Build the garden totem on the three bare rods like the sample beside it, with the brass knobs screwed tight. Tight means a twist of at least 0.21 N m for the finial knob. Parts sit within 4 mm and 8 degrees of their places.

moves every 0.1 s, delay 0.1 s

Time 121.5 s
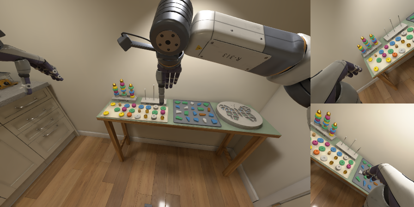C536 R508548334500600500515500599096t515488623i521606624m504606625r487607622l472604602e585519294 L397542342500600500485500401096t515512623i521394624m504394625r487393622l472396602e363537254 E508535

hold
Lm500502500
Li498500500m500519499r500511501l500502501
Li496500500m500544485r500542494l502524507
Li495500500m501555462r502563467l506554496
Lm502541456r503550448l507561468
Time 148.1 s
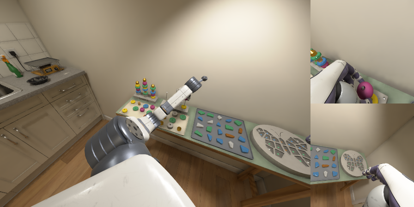C540 R592546283500600500589500545096t515488623i521606624m504606625r487607622l472604602e604517198 L561619408529595514543500410021t515479624i515431625m506455562r490458556l478458551e493613342 E563540

L500530499
L500520500
L500509500
hold
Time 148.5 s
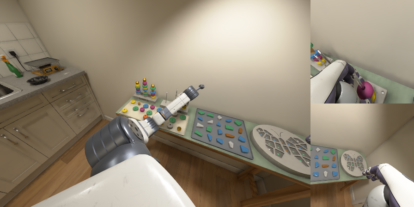C540 R592546283500600500589500545096t515488623i521606624m504606625r487607622l472604602e604517197 L560632408530595514543500410021t515479624i515431625m506455562r490458556l478458551e491618338 E563540

hold
hold
L500500500t500494499i501506499
Lt500501500i500501500
Lt500502500i500498500
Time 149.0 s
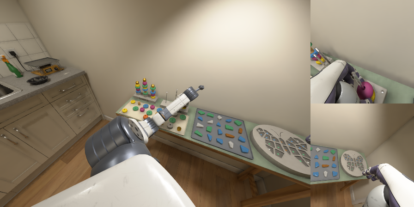C540 R592546283500600500589500545096t515488623i521606624m504606625r487607622l472604602e604517198 L560633408529594514543500410022t515479624i515431626m506455562r490458556l478458551e490618337 E563540

Lt500504500i500496500
Lt500509500i500488500m500501503r500501502l500501501
Lt500510500i500487500m500501506r500503503l501502505
Lt500506500i500491500r500501506l500501504
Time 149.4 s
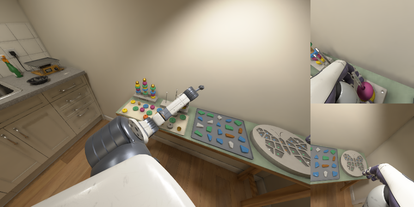C540 R592546283500600500589500545096t515488623i521606624m504606625r487607622l472604602e604517198 L560633408530594514543500410032t515486625i515422626m506456564r490459557l478459551e490618337 E563540

Lm500500506l501502504
Lm500500506r500501503l500501504
Lr500500502l501501504
L497500498m500500503r500500502
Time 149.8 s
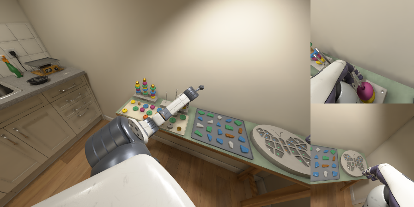C540 R592546283500600500589500545096t515488623i521606624m504606625r487607622l472604602e604517198 L560633408530594514543500410039t515490624i515416626m506456572r490461563l478461557e490618337 E563540

L491500495r500500502
L479499490r500500502e477505498
L466497484e464507495
L455497483r500499501
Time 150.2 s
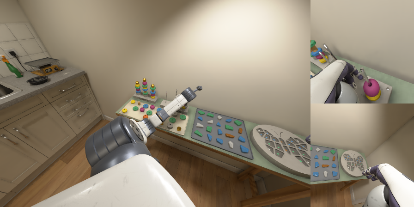C540 R592546283500600500589500545096t515488623i521606624m504606625r487607622l472604602e603517198 L555633405529594514543500410039t515490624i515416626m506456574r490460565l479461559e486619337 E563540

L448499488500499500500
L446501498500498500500
L446503508499496500500
L447504514499496500500
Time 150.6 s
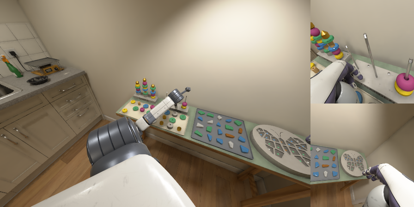C540 R592546283500600500589500545096t515488623i521606624m504606625r487607622l472604602e604517198 L535632402530594515545500411039t515490624i515416626m506456574r490460566l479461559e469622333 E563540

L447504517500496501500e466496492
L447503517500496501500e468495492
L447503517500495500500e471495491
L448504517500495500500
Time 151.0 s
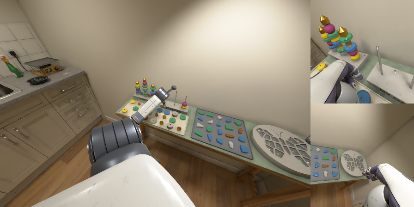C540 R592546283500600500589500545096t515488623i521606624m504606625r487607622l472604602e604517197 L513634409528595516550500413039t515490624i515416626m506456574r490460566l479461559e455621329 E563540

L447505517500495500500
L448504517500496500500
L449504516500496500500
L457503513501496501500
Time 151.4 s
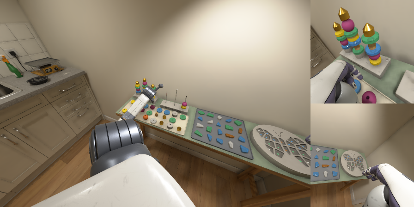C540 R592546283500600500589500545096t515488623i521606624m504606625r487607622l472604602e604517197 L492635416528594518555499416039t515490624i515416626m506456574r490460566l479461559e445620325 E563540

L469503509
L483502506500498500500
L493501503
Le497497501
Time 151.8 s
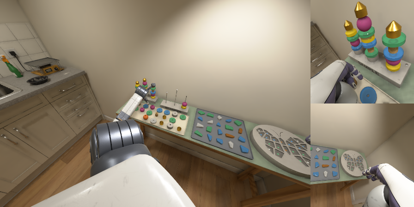C540 R592546283500600500589500545096t515488623i521606624m504606625r487607622l472604602e604517198 L481637420527594519558499419039t515490624i515416626m506456574r490460566l479461559e441619323 E563540

hold
hold
L500505499
L500512499500500501500
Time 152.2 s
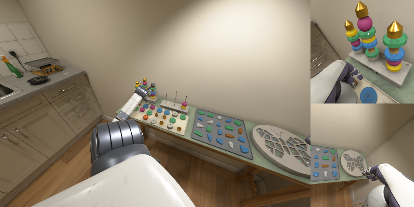C540 R592546283500600500589500545096t515488623i521606624m504606625r487607622l472604602e604517198 L481637420527594519558500419039t515490624i515416626m506456574r490460566l479461559e440618323 E563540

L500521499
L500525499
L500522499
L500515500
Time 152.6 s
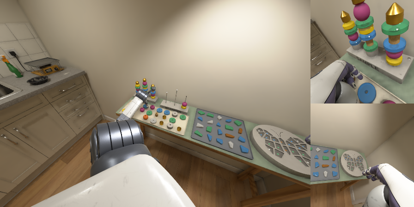C540 R592546283500600500589500545096t515488623i521606624m504606625r487607622l472604602e604517198 L481645419526595519558500419039t515490624i515416626m506456574r490460566l479461559e441620321 E563540

L500508500
hold
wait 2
Lt500496500i500504500
hold
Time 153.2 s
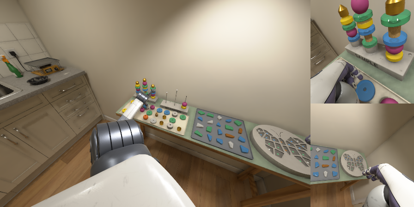C540 R592546283500600500589500545096t515488623i521606624m504606625r487607622l472604602e604517198 L481648419526595519558500419039t515490624i515417626m506456574r490460566l479461559e442621319 E563540

Lt500496500i500504500
Lt500496500i500505500
Lt500496500i500506500
Lt500496500i500506500
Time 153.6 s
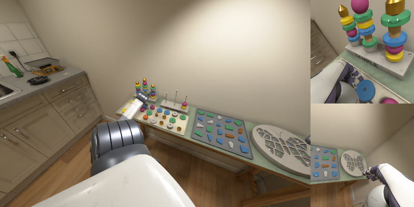C540 R592546283500600500589500545096t515488623i521606624m504606625r487607622l472604602e604517198 L481648419526595519558500419031t515485625i515422626m506456574r490460566l479461559e442621319 E563540

Lt500496500i500507500
Lt500500499i500503500
Lt500496500i501506499
Lt501491499i502510498m500500497r500500497l500500498
Lt501490499i501509498l501500497
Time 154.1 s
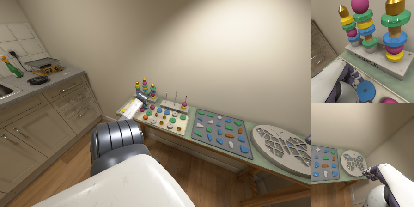C540 R592546283500600500589500545096t515488623i521606624m504606625r487607622l472604602e604517198 L481648419526595519558500419028t515484624i515426626m507456574r490460566l479461559e442621319 E563540

Lt501489498i501509498m500500497r500500497
Lm500500497r500500497l501499497
Lt501490499m500500497r500500497
Li501510498m500500497r500500497l500500498
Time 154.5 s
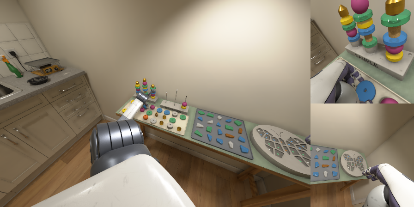C540 R592546283500600500589500545096t515488623i521606624m504606625r487607622l472604602e604517197 L481648419526595519558500419027t515483624i515427625m507456570r490460562l479461556e442621319 E563540

L500498500m500500497r500500497l500500498
L500492500
L503485499m500500497r499499498l500499498
L514476496500501500500
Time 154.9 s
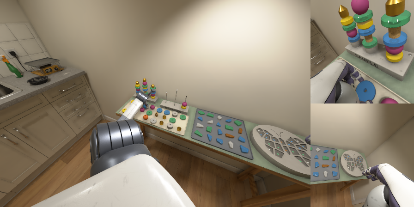C540 R592546283500600500589500545096t515488623i521606624m504606625r487607622l472604602e604517197 L481647419526595519558500419027t515483624i515427625m507456566r491460559l479460553e442621320 E563540

L526471492500502500500e504495513
L538469488500503500500i501509499m500499498r500499499l500499499e508495516
L544472485500503500500e514496518
L547472485500503500500e519496519
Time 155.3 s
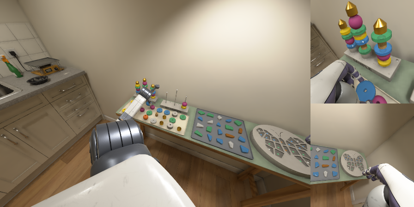C540 R592546283500600500589500545096t515488623i521606624m504606625r487607622l472604602e604517198 L490636416527595518556500417027t515483624i515427625m507456564r490459557l479459552e443619324 E563540

L547473485500503500500i501510498r500499499l500499499e521495521
L548472485500503500500
L547473484499503500500
L548472485499504500500
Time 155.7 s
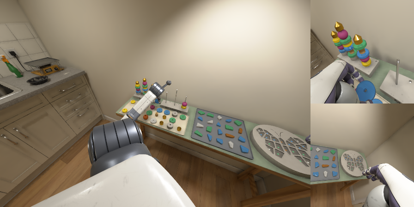C540 R592546283500600500589500545096t515488623i521606624m504606625r487607622l472604602e604517198 L509625410527595518553501415027t515483625i515427625m507455563r490458556l478458551e452618332 E563540

L547472485500504500500
L549473486500503499500
L549476489500503499500
L552480496500504500500
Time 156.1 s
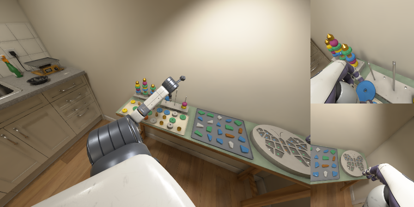C540 R592546283500600500589500545096t515488623i521606624m504606625r487607622l472604602e604517198 L528614404528595516549501413027t515483625i515427625m507455563r490458556l478458551e465614341 E563540

L553485502500504500500e544485516
L553491509499503500500e544485512
L549496513500503499500e541487508
L538499513500503499500
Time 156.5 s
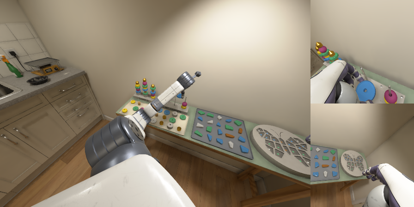C540 R592546283500600500589500545096t515488623i521606624m504606625r487607622l472604602e603517198 L549608404528595515545500411027t515483625i515427625m507455563r490458556l478458551e483609347 E563540

L524500510
L511500505
hold
L500500500
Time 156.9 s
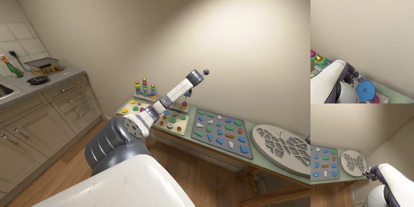C540 R592546283500600500589500545096t515488623i521606624m504606625r487607622l472604602e603517198 L560608407529595514543500410027t515483625i515427625m507455563r490458556l478458551e492606348 E563540

hold
hold
L499503501
L499506502
L499510501
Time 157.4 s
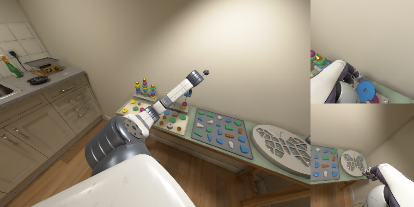C540 R592546283500600500589500545096t515488623i521606624m504606625r487607622l472604602e603517198 L560608408529595514543500410027t515483625i515427625m507455563r490458556l478458551e492606348 E563540

L500512500
L500515500
L500518500
L499527500
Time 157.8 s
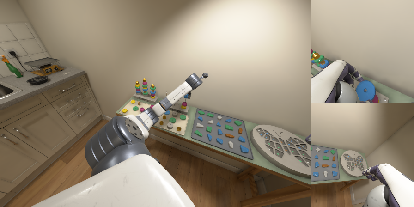C540 R592546283500600500589500545096t515488623i521606624m504606625r487607622l472604602e604517198 L560613408529595514543500410027t515483625i515427625m507455563r490458556l478458551e491608347 E563540

L499533500
L500529500
L500520500
L500510500
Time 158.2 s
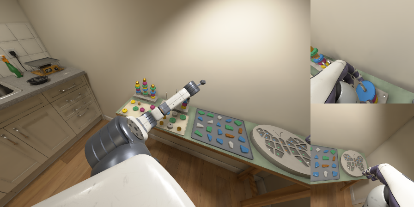C540 R592546283500600500589500545096t515488623i521606624m504606625r487607622l472604602e604517197 L560625408529595514543500410027t515483625i515427625m507455563r490458556l478458551e489612343 E563540

hold
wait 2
Lt500495499i501505499
Lt501500500i500501500
Lt500502500i500498500
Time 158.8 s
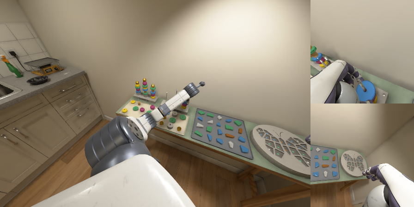C540 R592546283500600500589500545096t515488623i521606624m504606625r487607622l472604602e604517198 L560627408529595514543500410027t515483625i515427625m507455563r490458556l478458551e488613342 E563540

Lt500504500i500496500
Lt500507500i500491500m500501503r500501502l500501501
Lt500505500m500501507r500503503l501503503
Lt500501500i500495500m500502507r500501506l500501504
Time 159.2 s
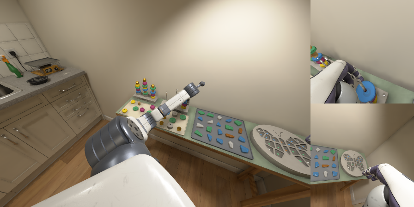C540 R592546283500600500589500545096t515488623i521606624m504606625r487607622l472604602e604517198 L560626408529595514543500410034t515488625i515422625m507455563r490458556l478458551e488613343 E563540

Li500499500m500501507r500501504l500501503
L497500498m500500505r500500503l501501506
L491500495r500500502e488500501
L480501491r500500502
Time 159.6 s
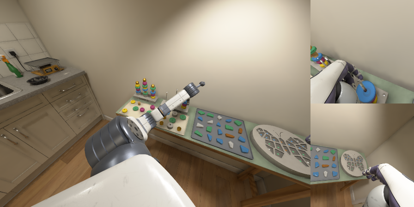C540 R592546283500600500589500545096t515488623i521606624m504606625r487607622l472604602e603517198 L560626408529595514543500410037t515489625i515417625m507457572r490460562l478461556e488613342 E563540

L467503487r500500502
L456506485r500500502
L451508485r500500502
L449510486
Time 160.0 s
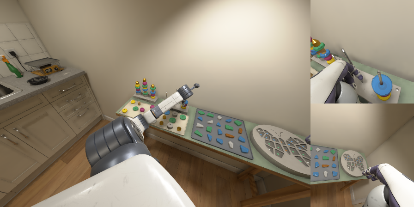C540 R592546283500600500589500545096t515488623i521606624m504606625r487607622l472604602e604517197 L548628403530594514543500410037t515489625i515417626m507456574r490460564l479461559e475616341 E563540

L449510487
L449510487m500500501e450502478
L449511487e452501475
L449511487500500501500e455501471
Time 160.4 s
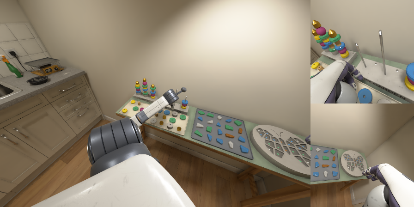C540 R592546283500600500589500545096t515488623i521606624m504606625r487607622l472604602e604517197 L527631398530594514543500410037t515489625i515417626m507457574r490460566l479461559e455618333 E563540

L452510487e460502468
L459508489e468500471
L471506492e478500478
L484504496e488499487
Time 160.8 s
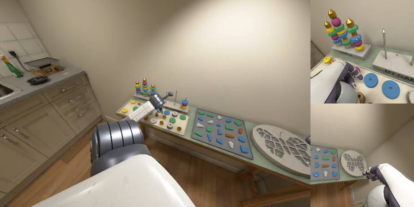C540 R592546283500600500589500545096t515488623i521606624m504606625r487607622l472604602e604517198 L508635393529595514543500410037t515489625i515417626m507457575r490460566l479461559e439618321 E563540

L494502499e495500495
hold
hold
hold
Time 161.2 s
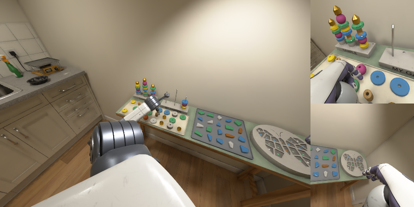C540 R592546283500600500589500545096t515488623i521606624m504606625r487607622l472604602e604517198 L504636392529595514543500410037t515489625i515417626m507457575r490460566l479461559e435618318 E563540

L500505500t499495500i500506500
L500510499t499499500i500502500
L500518499t500494500i501506500m500500498r500500499l500500499
L501521499t500491500i500505500m499500500r500500501l500500501
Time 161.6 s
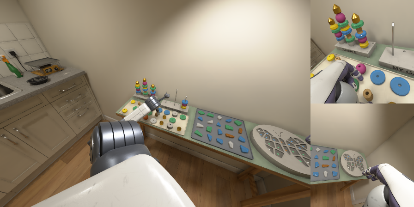C540 R592546283500600500589500545096t515488623i521606624m504606625r487607622l472604602e604517198 L504638392529595514543500410033t515486625i515421626m507457575r490460566l479461559e435619317 E563540

L500519500t500496500i500505500r500500501
L500513500t500496500i500505500m500500501l500500501
L500507500i500503500
L500503500t500494499i500507499m500500498r500500498l500499498
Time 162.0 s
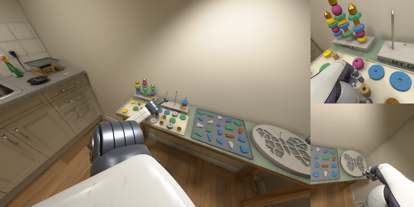C540 R592546283500600500589500545096t515488623i521606624m504606625r487607622l472604602e604517198 L504645392529595514543500410024t515481625i515426626m506457574r490460566l479461560e436620314 E563540

Lt500498500i500502500m500499500r500500499l500500499
Lt500495499i500506499m500500499r500500499l500500499
Lt500501500i500498500m500500501r500500501l500500501
Lt500496500i500504500
hold
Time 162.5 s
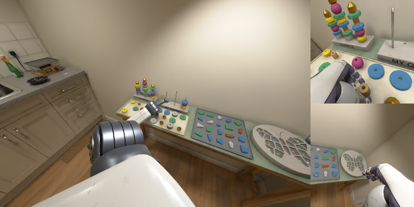C540 R592546283500600500589500545096t515488623i521606624m504606625r487607622l472604602e604517198 L504646392529595514543500410017t515476624i515431625m506457573r490460566l478461559e436621314 E563540

Lt500496500
Lt500496500i500504500
Lt500496500i500504500
Li500504500
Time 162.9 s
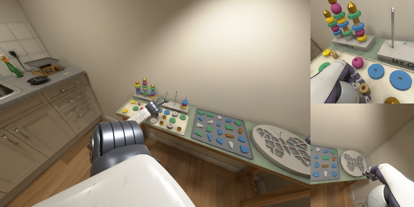C540 R592546283500600500589500545096t515488623i521606624m504606625r487607622l472604602e604517198 L504646392529595514543500410010t515471624i516435625m506457574r490460566l478461560e436621314 E563540

Lt500499500i500502500
Lt500495498i500505498m500500499r500500499l500500499
Lt501491497i501509497m500500497r500500497l501500497
Lt501489497i502511497
L500496500m500500497r500500497l501499497
